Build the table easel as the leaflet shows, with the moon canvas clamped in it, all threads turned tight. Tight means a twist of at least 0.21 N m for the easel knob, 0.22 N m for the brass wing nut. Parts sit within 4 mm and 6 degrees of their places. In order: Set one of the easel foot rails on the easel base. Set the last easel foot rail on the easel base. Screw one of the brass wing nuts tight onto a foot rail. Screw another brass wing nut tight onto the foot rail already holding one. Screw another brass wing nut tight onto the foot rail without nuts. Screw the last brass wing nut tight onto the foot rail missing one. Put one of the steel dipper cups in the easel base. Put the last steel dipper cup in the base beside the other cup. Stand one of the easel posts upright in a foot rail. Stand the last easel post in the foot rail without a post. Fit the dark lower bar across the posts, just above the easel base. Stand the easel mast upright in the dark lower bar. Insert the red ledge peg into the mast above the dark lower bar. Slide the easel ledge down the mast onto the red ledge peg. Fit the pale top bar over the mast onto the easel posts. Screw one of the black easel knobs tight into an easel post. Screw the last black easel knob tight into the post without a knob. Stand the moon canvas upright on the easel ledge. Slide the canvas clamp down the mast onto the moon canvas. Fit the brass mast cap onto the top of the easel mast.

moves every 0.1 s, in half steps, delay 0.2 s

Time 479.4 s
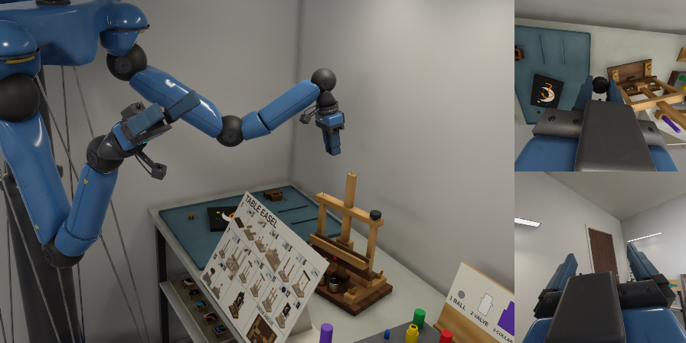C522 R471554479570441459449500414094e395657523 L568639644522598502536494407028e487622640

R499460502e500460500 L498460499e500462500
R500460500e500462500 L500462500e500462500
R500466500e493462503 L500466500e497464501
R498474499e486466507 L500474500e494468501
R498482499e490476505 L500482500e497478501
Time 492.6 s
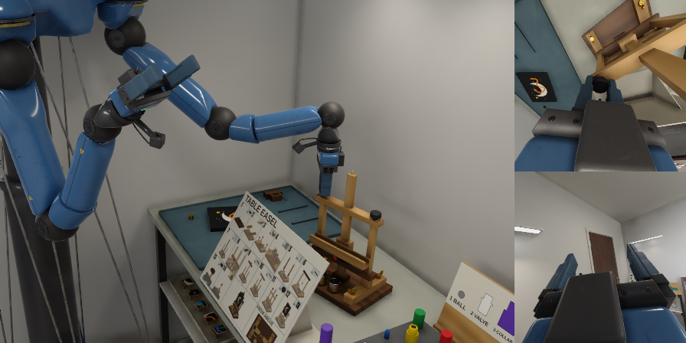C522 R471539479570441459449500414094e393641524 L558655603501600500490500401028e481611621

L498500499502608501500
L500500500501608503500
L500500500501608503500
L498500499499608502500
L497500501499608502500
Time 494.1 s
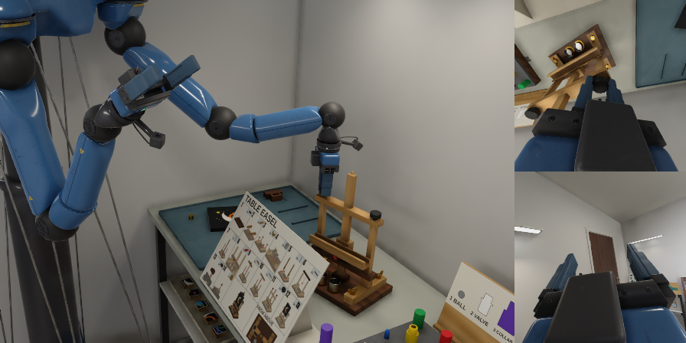C522 R471539479570441459449500414094e393641524 L558655603500600500498500600028e481611621

L500500500502500501511
hold
hold
hold
hold
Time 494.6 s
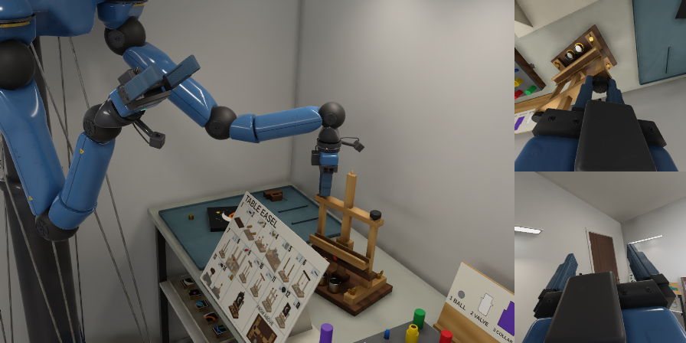C522 R471539479570441459449500414094e393641524 L558655603500600500502500600028e481611621

hold
L498498499500492500500
L498498499500454500500
L500500500500414500500
L499500502500396500500
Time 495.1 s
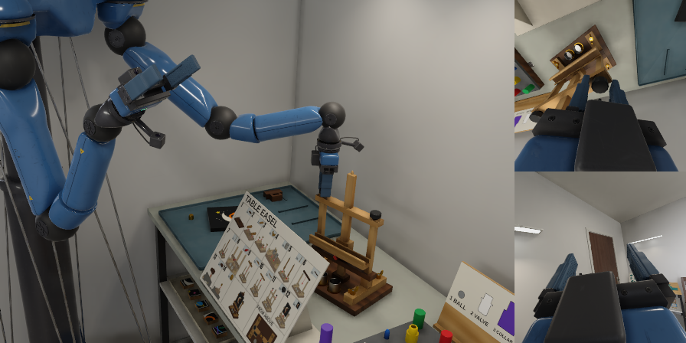C522 R471539479570441459449500414094e393641524 L558655603500600500495500600039e481610621

L499500502500392500500
L500500500500392500500
L500498500500392500500
L500498500500392500500
L500500500500392500500
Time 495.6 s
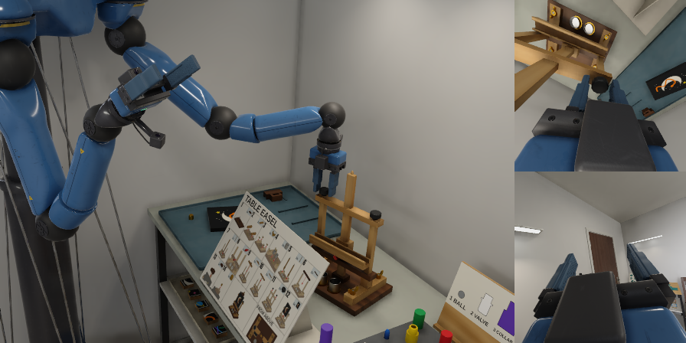C522 R471539479570441459449500414094e393641524 L558655603500600500414500551039e481611621

L500500500500392500500
L498500499500392500500
L498500499500394500500
L500498500502394501500
L500498500502392501500
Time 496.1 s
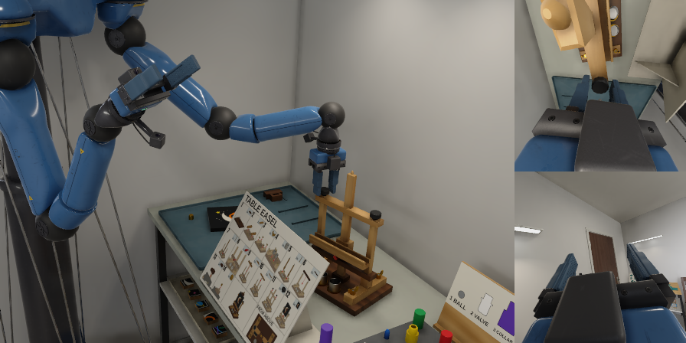C522 R471539479570441459449500414094e393641524 L558655603500600499408500461039e481611621

L500498500500392500500
L499500502501392498500
L499500502501392498500
L500500500500392500500
L500500500500392500500
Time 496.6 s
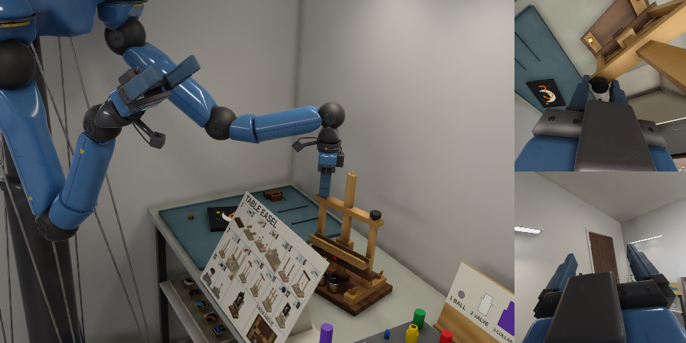C522 R471539479570441459449500414094e393641524 L558655603500600500486500401039e481611621

L500498500500394500500
L500498500500394500500
L499500502500392500500
L499500502500392500500
L500500500500392500500
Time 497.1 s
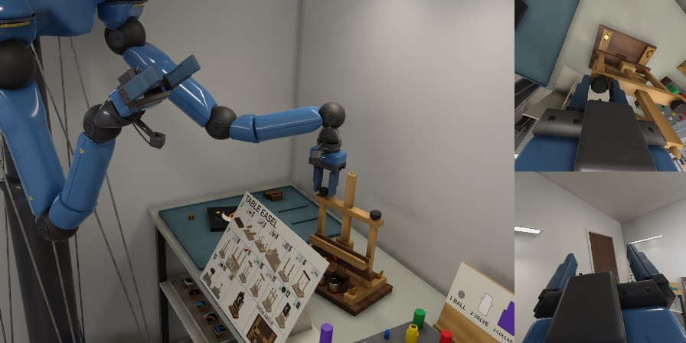C522 R471539479570441459449500414094e393641524 L558655603500600500583500444039e481610621

L500498500501392498500
L498498499501392498500
L498500499500392500500
L500500500500392500500
L500500500500400500500
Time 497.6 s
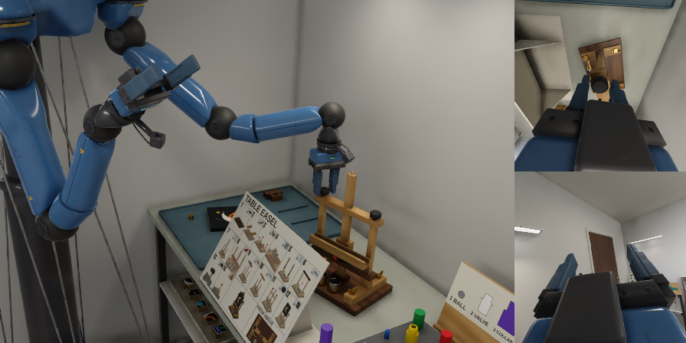C522 R471539479570441459449500414094e393641524 L558655603500600500594500534039e481611621

L500500500500438500500
hold
L499498502
hold
L498500499500500500461
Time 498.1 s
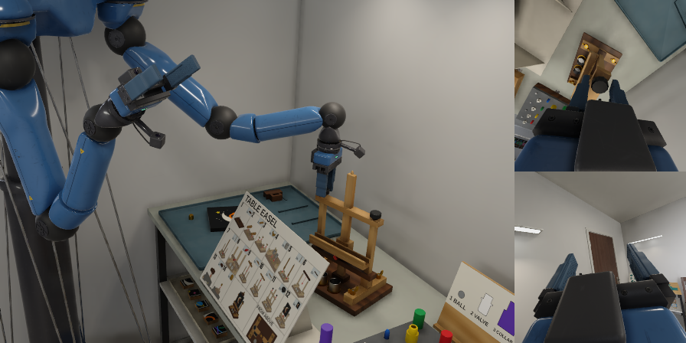C522 R471539479570441459449500414094e393641524 L558655603499600500552500586039e481610621

hold
hold
hold
hold
hold
L499498502500508500500
